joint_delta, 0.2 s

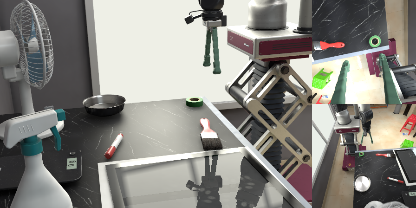R joints -39 32 0 129 -1 18 40, 343 247 913, -1 0 -100, 0 -100 0, 96. Torso joints 252. Camera 753 1510 1244, -16 -93 -33, -98 18 -3

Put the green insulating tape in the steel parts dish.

R548548500511490439461500
